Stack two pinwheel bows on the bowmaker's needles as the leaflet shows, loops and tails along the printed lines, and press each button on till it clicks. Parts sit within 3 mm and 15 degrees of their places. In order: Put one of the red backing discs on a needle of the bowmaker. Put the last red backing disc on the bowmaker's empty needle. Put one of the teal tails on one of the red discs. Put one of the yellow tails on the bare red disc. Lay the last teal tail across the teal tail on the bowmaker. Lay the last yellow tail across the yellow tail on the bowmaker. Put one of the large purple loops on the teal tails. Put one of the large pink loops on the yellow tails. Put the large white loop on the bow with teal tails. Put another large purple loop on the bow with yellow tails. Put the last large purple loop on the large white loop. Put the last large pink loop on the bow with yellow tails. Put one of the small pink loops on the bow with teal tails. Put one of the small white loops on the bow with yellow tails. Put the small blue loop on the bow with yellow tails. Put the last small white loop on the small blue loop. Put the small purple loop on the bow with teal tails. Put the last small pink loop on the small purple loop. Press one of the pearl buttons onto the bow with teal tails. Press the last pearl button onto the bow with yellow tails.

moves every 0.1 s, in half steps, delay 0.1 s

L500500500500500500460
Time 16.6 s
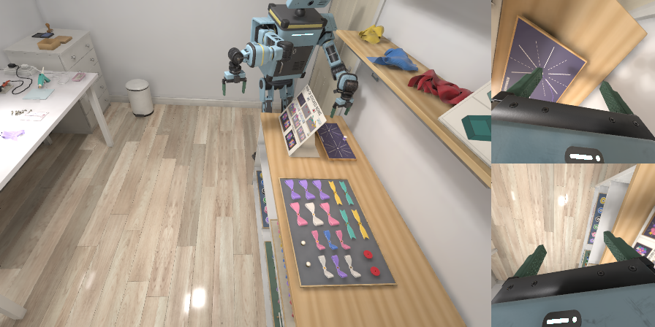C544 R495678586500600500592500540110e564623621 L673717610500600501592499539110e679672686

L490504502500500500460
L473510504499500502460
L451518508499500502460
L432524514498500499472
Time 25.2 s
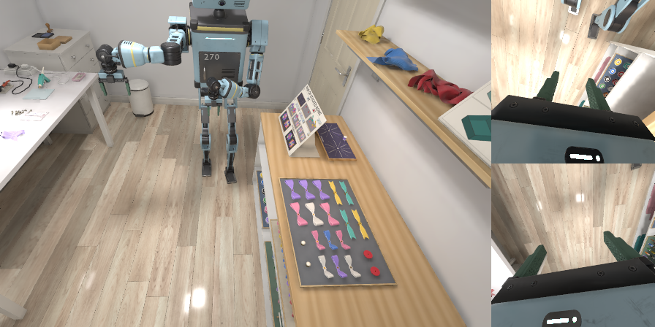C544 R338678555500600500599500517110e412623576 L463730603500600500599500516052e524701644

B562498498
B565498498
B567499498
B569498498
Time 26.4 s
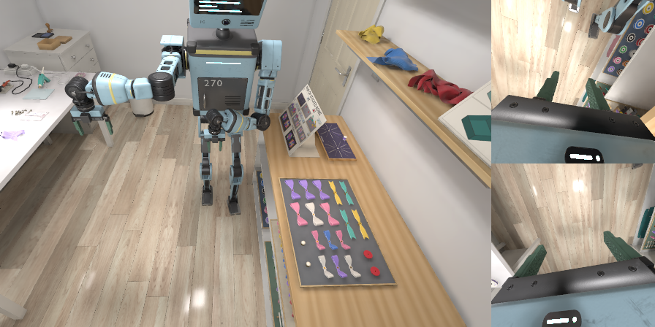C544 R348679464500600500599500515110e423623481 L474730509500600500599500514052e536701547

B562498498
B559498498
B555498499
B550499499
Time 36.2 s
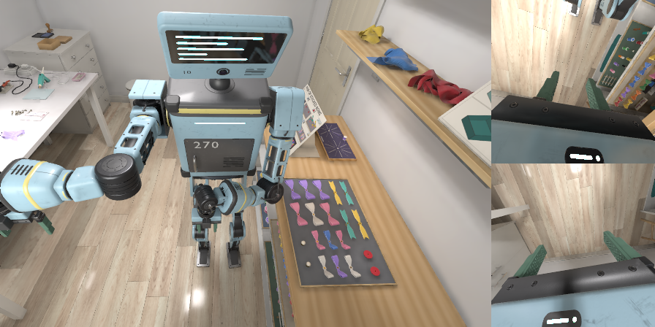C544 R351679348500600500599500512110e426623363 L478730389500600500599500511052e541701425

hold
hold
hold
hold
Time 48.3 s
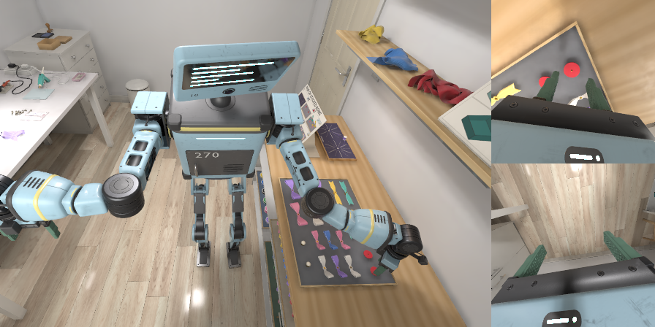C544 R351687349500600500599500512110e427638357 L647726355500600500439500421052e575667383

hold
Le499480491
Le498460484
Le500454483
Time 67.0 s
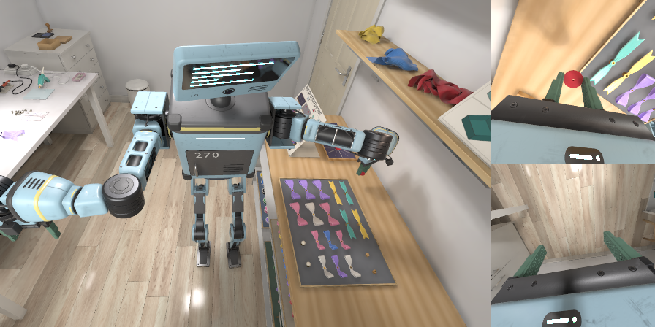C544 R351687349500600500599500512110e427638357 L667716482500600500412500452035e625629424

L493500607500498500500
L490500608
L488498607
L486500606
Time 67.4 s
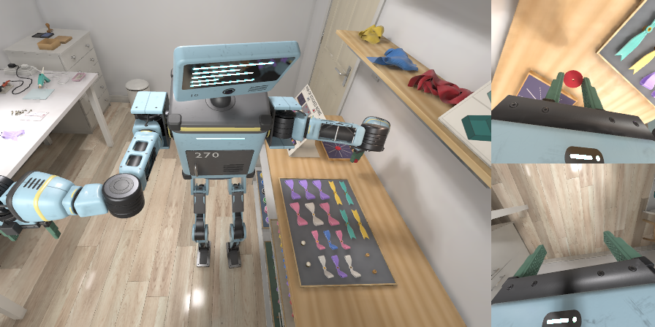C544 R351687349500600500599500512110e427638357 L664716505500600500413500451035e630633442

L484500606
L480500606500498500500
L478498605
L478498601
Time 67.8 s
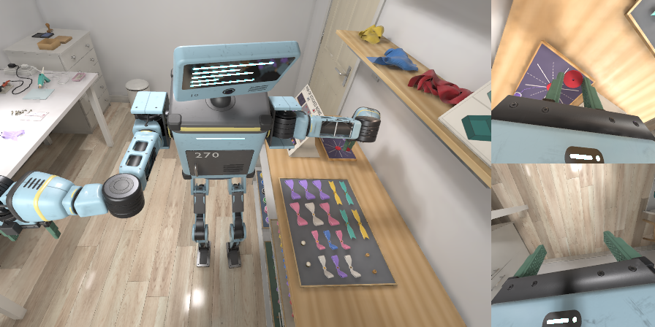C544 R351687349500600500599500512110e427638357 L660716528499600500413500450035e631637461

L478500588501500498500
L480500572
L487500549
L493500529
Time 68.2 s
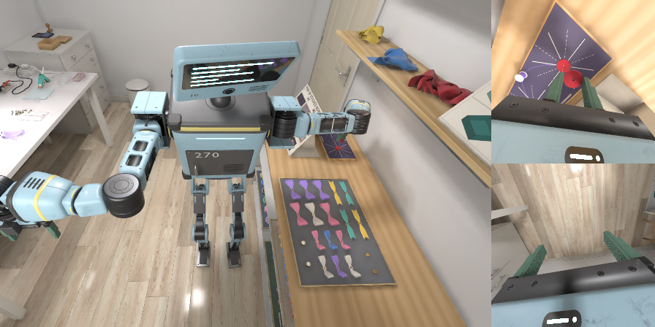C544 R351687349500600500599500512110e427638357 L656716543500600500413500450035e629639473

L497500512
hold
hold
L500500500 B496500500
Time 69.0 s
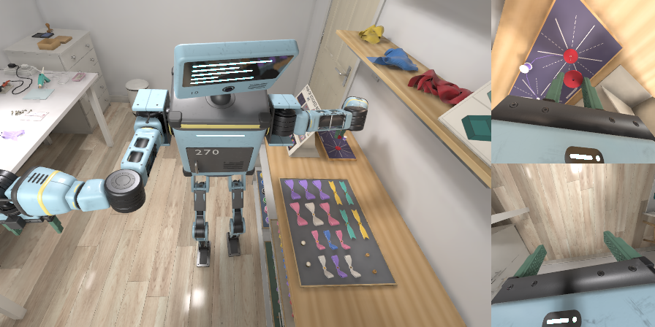C544 R349688360500600501599500511110e426638368 L656716554500600501413501451035e628639485

B442503493
B439504493
B440504492
B444503493
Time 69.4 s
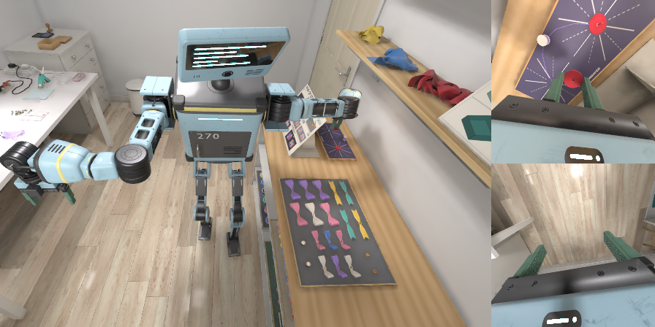C544 R346687390500600500600500509110e422638396 L656716577500600500412500453035e627639508

B451502494
B461502495
B474502496
B488501498
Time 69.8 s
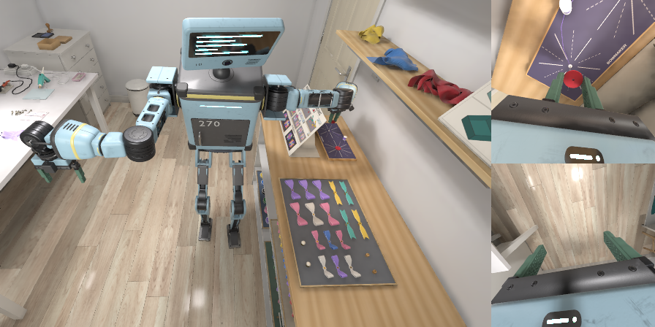C544 R343687411500600500600500507110e420638414 L657716593500600500411500455035e627639524

hold
hold
hold
hold
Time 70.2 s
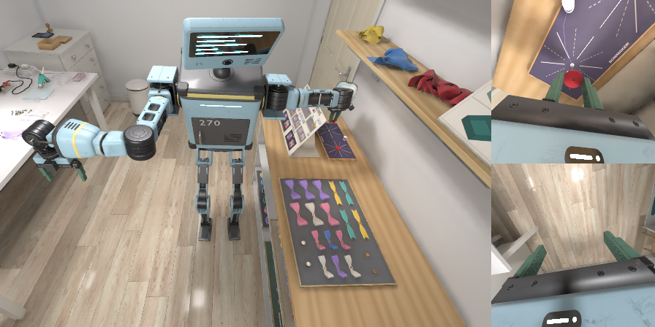C544 R343688410500600500600500507110e420638415 L657715592500600501411500455035e627639524

hold
hold
hold
hold
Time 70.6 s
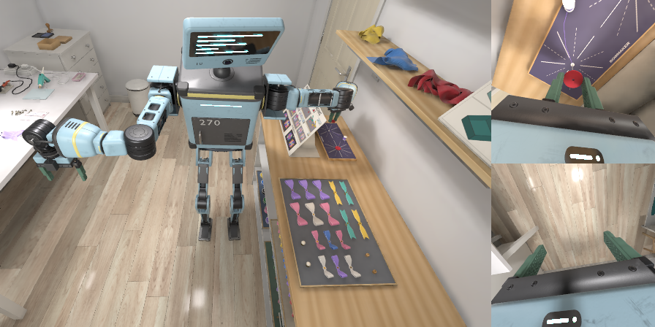C544 R343687410500600500600500507110e420638415 L657716592500600500411500455035e627639524

hold
L501516503
L503530503
L503534503
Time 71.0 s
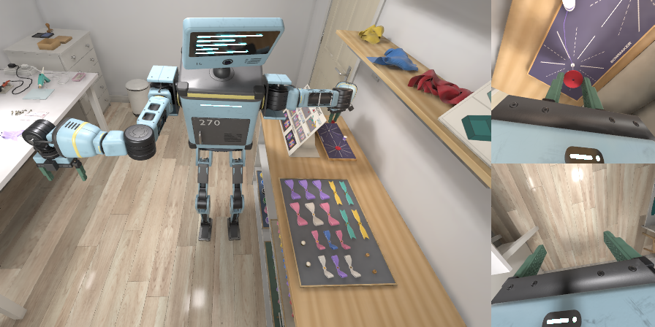C544 R343687410500600500600500507110e420638415 L657718593500600500411500455035e627639525

L501528503
L500516500
hold
hold
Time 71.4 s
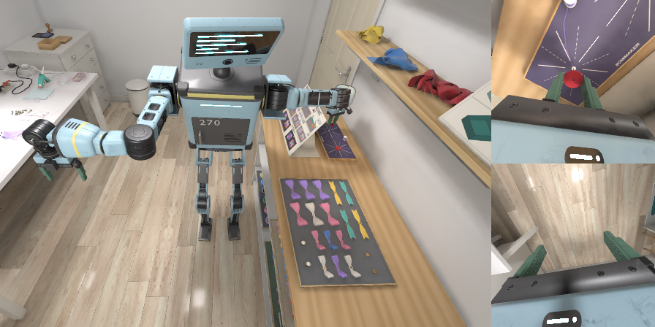C544 R343687410500600500600500507110e420638415 L658723593500600500411500455035e626641528

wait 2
L501502498
L501506498
L501510498
L501512498
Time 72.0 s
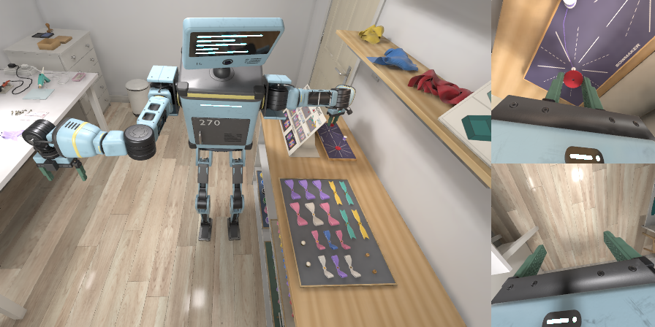C544 R343687410500600500600500507110e420638415 L658724593500600500411500455035e626641528

L501512498
L500512500
L500512500
L500510500
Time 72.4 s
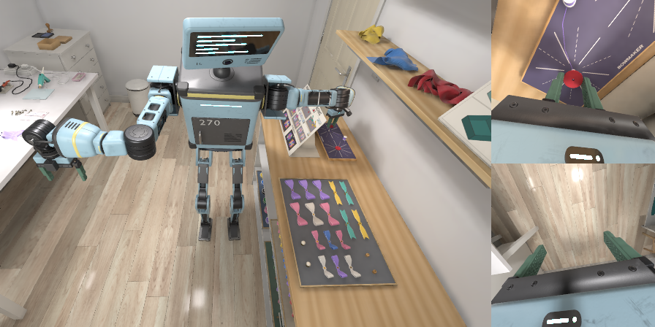C544 R343687410500600500600500507110e420638415 L658726593500600500411500455035e626642528

L500510500
L500512500
L500512500
L500510500
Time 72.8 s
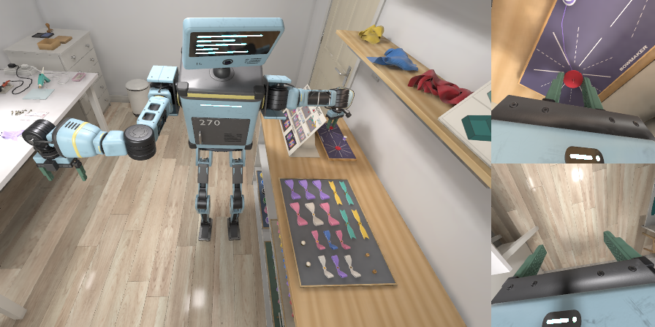C544 R343687410500600500600500507110e420638415 L658729593500600500411500455035e625643530

L500510500
L500512500
L500512500
L500512500
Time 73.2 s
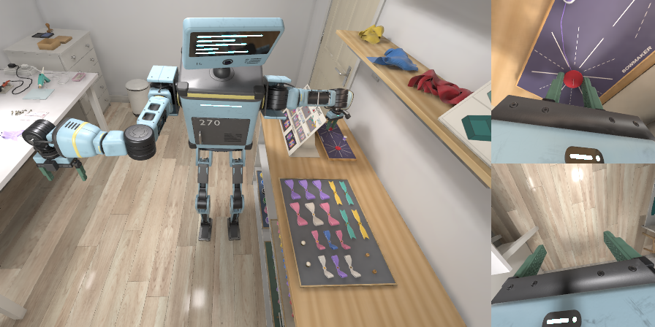C544 R343687410500600500600500507110e420638415 L658731593500600500411500455035e625643530

L500510500
L500510500
L500510500
L500508500
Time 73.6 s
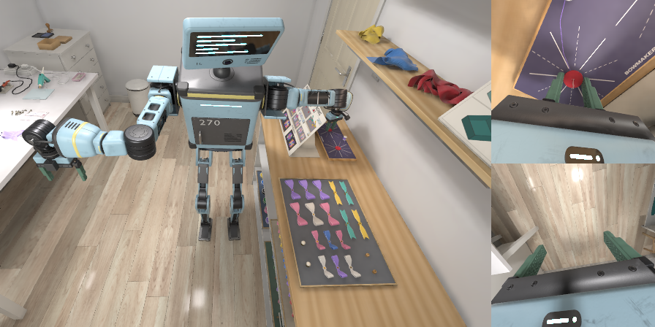C544 R343687410500600500600500507110e420638415 L658734593500600500411500455035e625645532

L500506500
hold
hold
hold
L500500500500500500510
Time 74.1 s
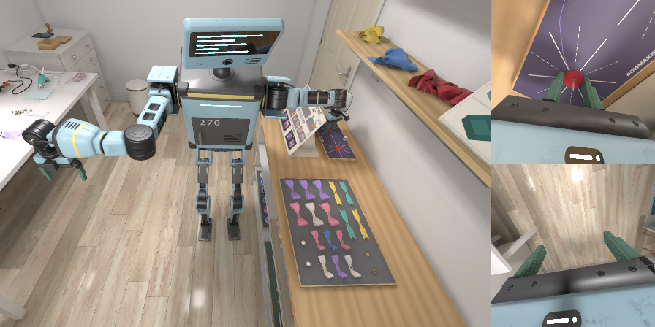C544 R343687410500600500600500507110e420638415 L658735593500600500411500455035e624645532

L500500500500500500507
hold
hold
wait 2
L500480500
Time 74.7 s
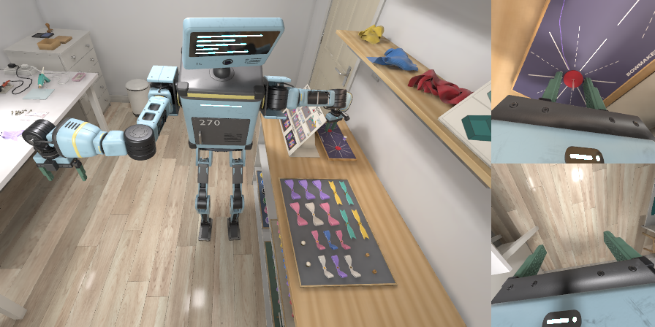C544 R343687410500600500600500507110e420638415 L658735593500600500411500455042e624645532

L500460500
L501444498
L500436494500500500488
L503444473500502500500
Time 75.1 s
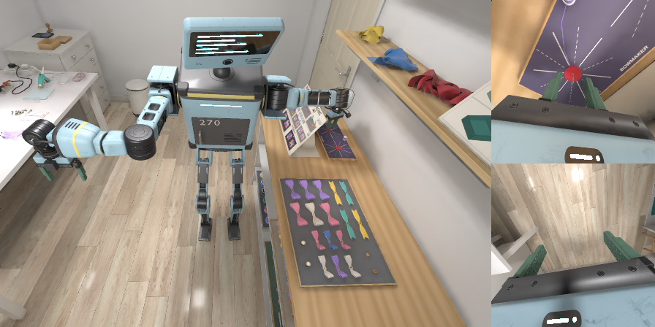C544 R343687410500600500600500507110e420638415 L658727592500600500411500455042e626642529

L507458448500504500500
L510476421500506500500
L510488402499506502500
L509496393499508502500
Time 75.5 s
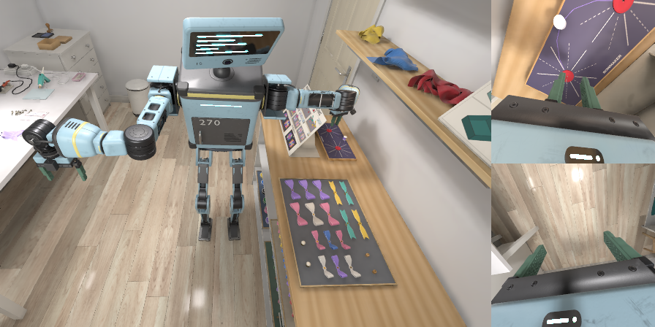C544 R343687410500600500600500507110e420638415 L660717579501600501409501458030e629636510

L509500393499508502500
L506502394500508500500
L504500394500510500500
L500500392499510502500
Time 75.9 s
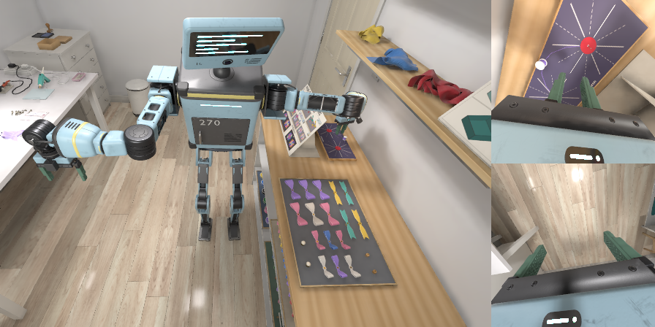C544 R343687410500600500600500507110e420638415 L661717556501600501407501463030e627632490

L499500392499510502500
L498500394500510500500
L496502393500510500500
L494502394500510500500
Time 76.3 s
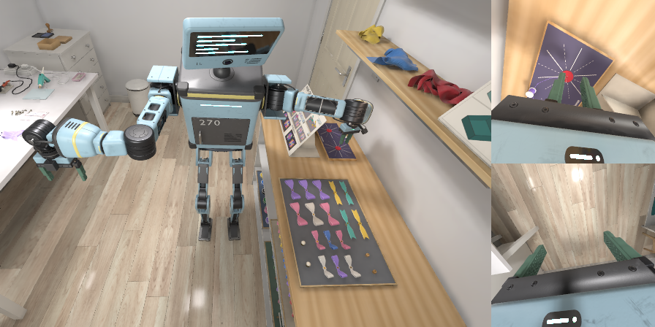C544 R343687410500600500600500507110e420638415 L661717535501600501405501470030e623629476

L492500394499510502500
L490500393499510502500
L487500394500510500500
L487500396500510500500e452484442
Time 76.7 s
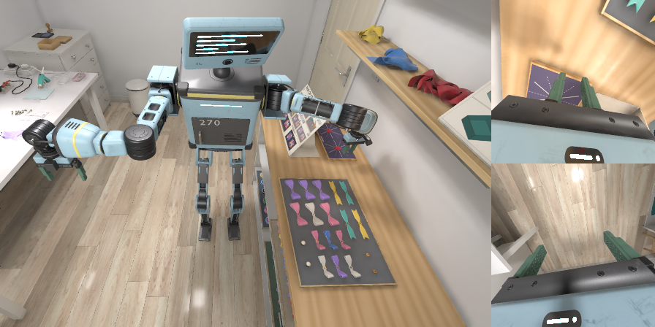C544 R343687410500600500600500507110e420638415 L659717509500600501402500478030e611626456

L485500396500510500500e451486445
L481500394500508500500e446488446
L479500394500508500500
L478502396499510502500
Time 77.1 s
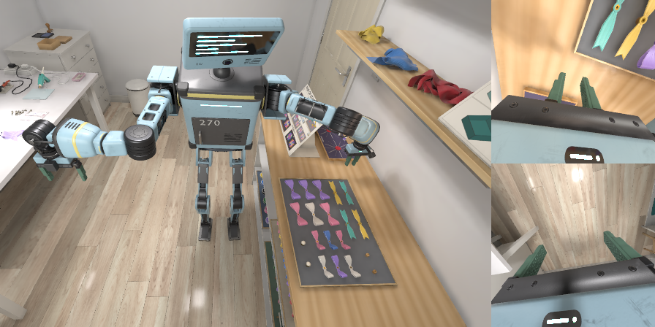C544 R343688410500600500600500507110e420638415 L656717488501600501401501484030e603624447

L477506399499510502500
L476518403500508500500e453506465
L476530414500506500500
L484546442498506499500
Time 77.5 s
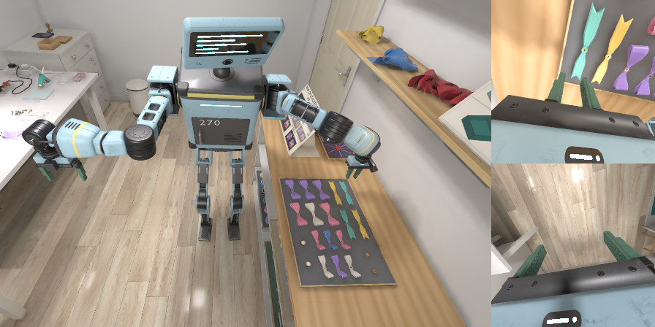C544 R343687410500600500600500507110e420638415 L651719466500600501400500491030e591624438

L491556470498504499500
L497546490
L501528498
L502512501
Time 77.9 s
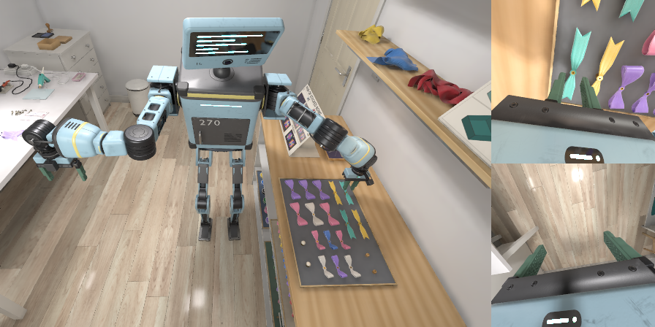C544 R344687410500600500600500507110e420638415 L649729458500600501400500494030e588631435

L500504500
hold
hold
hold
L500510500
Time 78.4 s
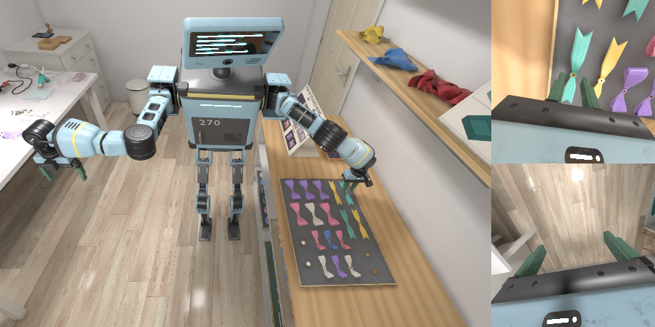C544 R343687410500600500600500507110e420638415 L649731458500600500400500494030e589632436

L499520497
L499520497
L501514498e507504504
L500510500
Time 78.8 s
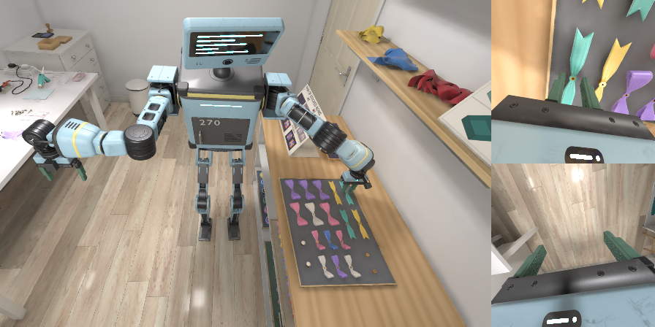C544 R343687410500600500600500507110e420638415 L649735457500600500400500494030e590635436

hold
hold
L502500501500500500470
hold
hold
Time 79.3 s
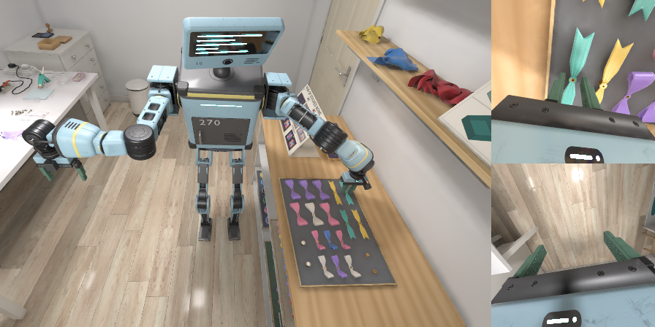C544 R343688410500600500600500507110e420638415 L649736457500600500400500494030e590635436

hold
hold
hold
hold
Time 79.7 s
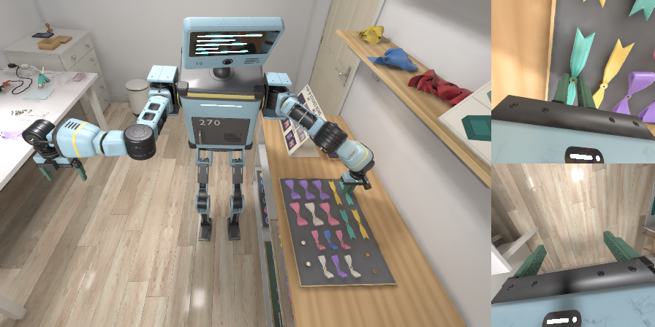C544 R343687410500600500600500507110e420638415 L649736457500600500400500494014e590635436

L500500500
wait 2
L500482500
L499462502
L502442507
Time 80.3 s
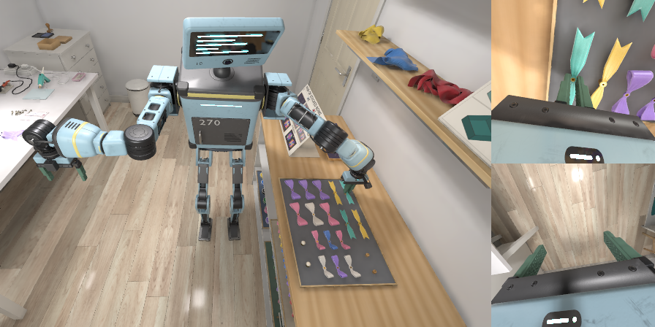C544 R344687410500600500600500507110e420638415 L649733457500600500400500494011e590634436

L505432516500498500500
L511436542500494500500e511456512
L519452568500492500500e528466522
L523472588499492502500e542484531
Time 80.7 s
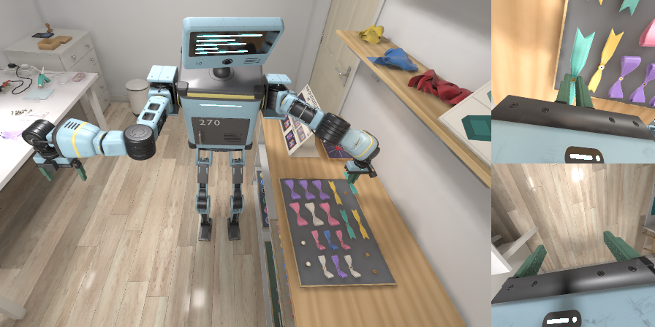C544 R343688410500600500600500507110e420638415 L651718466501600500401501490012e591623438

L524490597499490502500e550496538
L524496599500488500500e553500543
L521500600502490501500e552506545
L519500601503490499500e553508550
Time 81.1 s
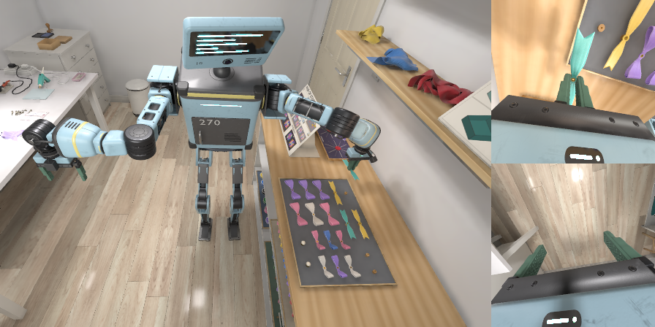C544 R343687410500600500600500507110e420638415 L656717488500600500402500482012e603623447

L517500601501488498500
L516500603500488500500
L514500602500488500500
L512500603500486500500
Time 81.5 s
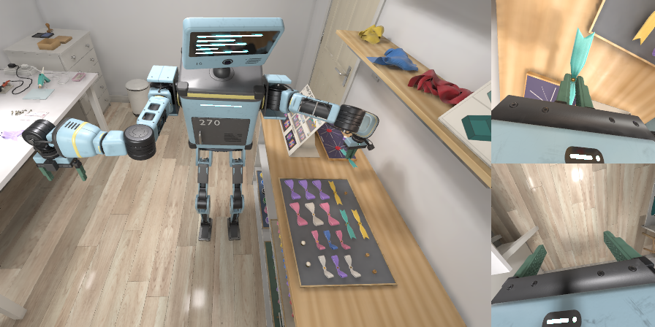C544 R343687410500600500600500507110e420638415 L659717510500600500404500474012e613626459

L510500603500486500500e543510567
L507500604501488498500e540510570
L506500601501488498500e535514571
L505498603500488500500
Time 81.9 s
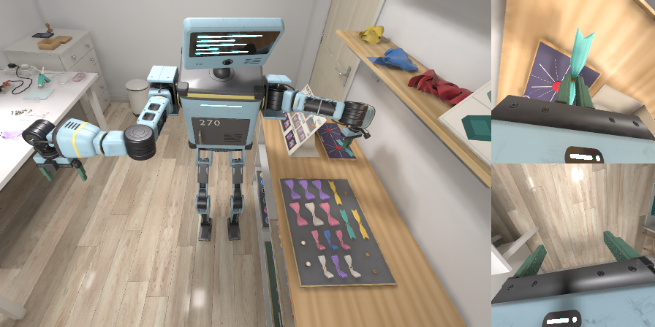C544 R343687410500600500600500507110e420638415 L661717530500600500406500465012e620628471

L503500602500488500500
L501500604500488500500
L499500603501488498500
L497500602501488498500
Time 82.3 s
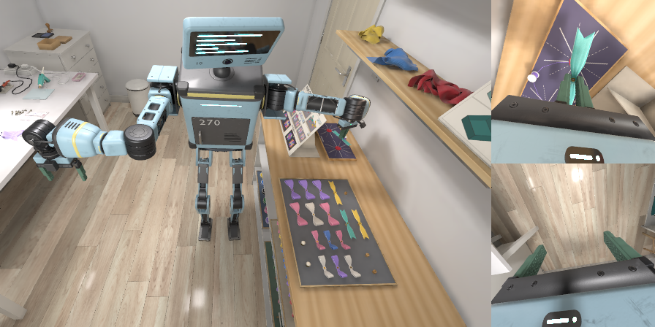C544 R343688410500600500600500507110e420638415 L661717553500600500410500457012e626632488

L494500604500488500500
L493500603500488500500
L491500601501490498500
L489504594501492498500
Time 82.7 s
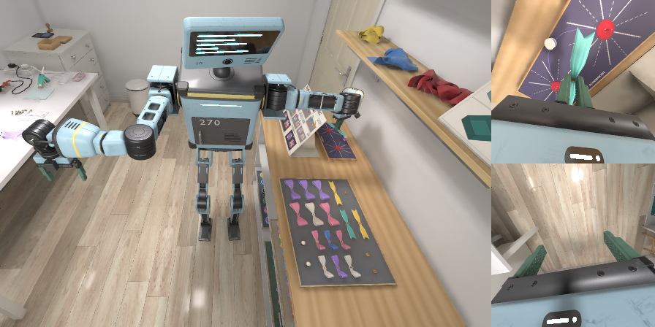C544 R343687410500600500600500507110e420638415 L660717578500600500414500448012e629637511

L490510585500492500500
L493520563500494500500
L495528539501496498500
L499526516
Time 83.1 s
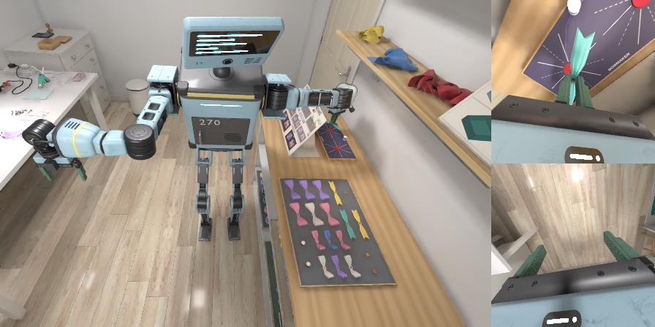C544 R343687410500600500600500507110e420638415 L658721592500600500417500444012e626640526

L499522504
L501512498
hold
L500500500
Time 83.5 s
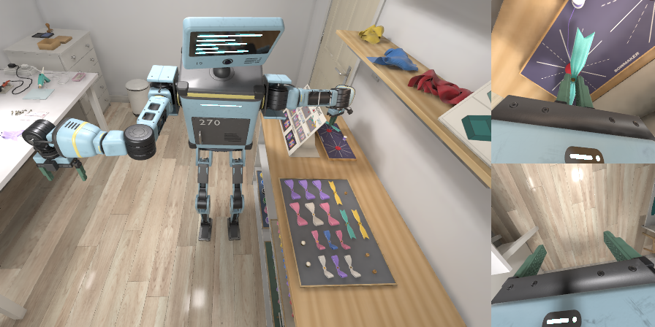C544 R343687410500600500600500507110e420638415 L658724593501600500417501444012e626641528

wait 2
L500502500
L502506501
L502508501
L500510500
L501512498
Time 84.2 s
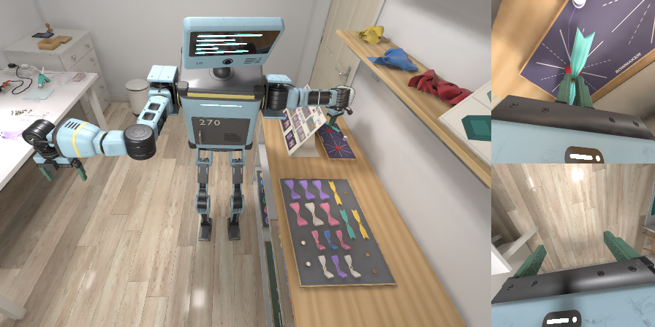C544 R343687410500600500600500507110e420638415 L658725593501600500417500444012e626641528

L501512498
L500510500
L500510500
L500512500
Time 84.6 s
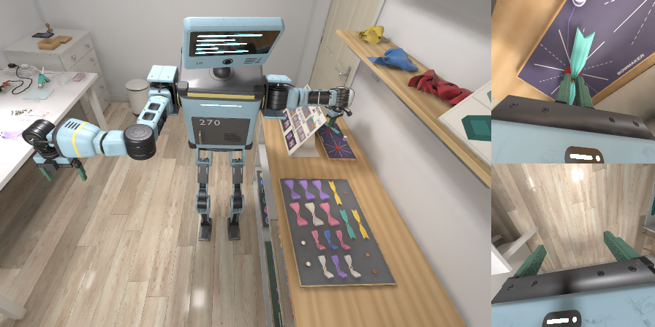C544 R343687410500600500600500507110e420638415 L658728593500600500417500444012e625642529

L500512500
L500512500
L500512500
L500510500
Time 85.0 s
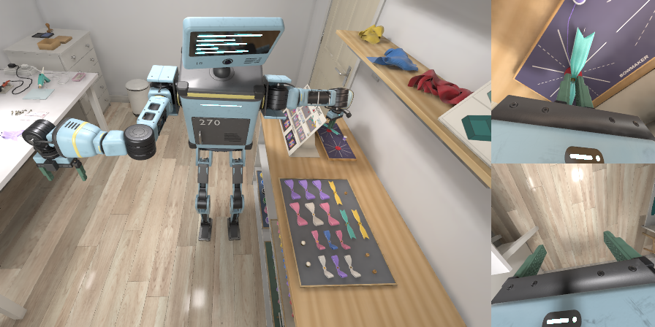C544 R343687410500600500600500507110e420638415 L658730593500600500417500444012e625643530

L502510501
L500510500
L500512500
L500508500
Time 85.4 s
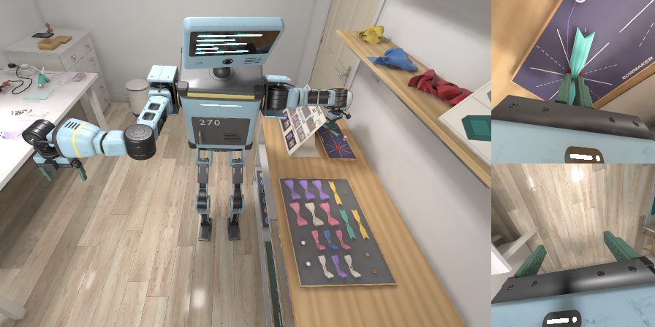C544 R343687410500600500600500507110e420638415 L658733593500600500417500444012e625644532

L500504500
L500502500
hold
hold
L500500500500500500510
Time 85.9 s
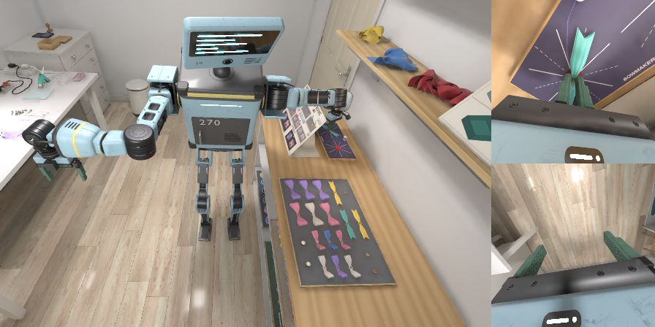C544 R343687410500600500600500507110e420638415 L658734593500600500417500444012e625644532

L500500500500500500507
hold
hold
hold
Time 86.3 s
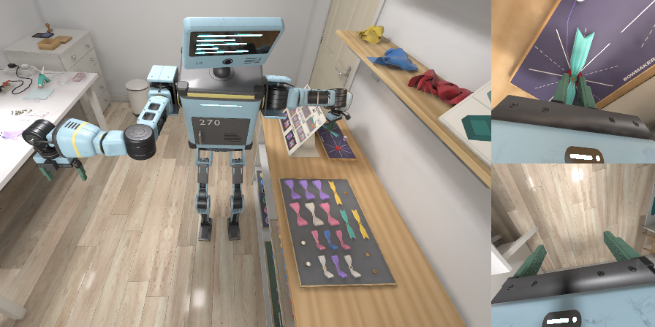C544 R343687410500600500600500507110e420638415 L658734593500600500417500444019e625644532

hold
L500482500
L500462500
L501446498
L500440494500500500512
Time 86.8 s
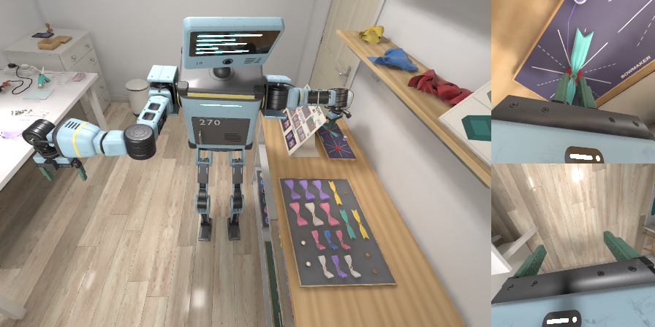C544 R343687410500600500600500507110e420638415 L658728593501600500417501444019e626642529

L505448474
L509462448499504502500
L514476422499508502500
L515486406500508500500
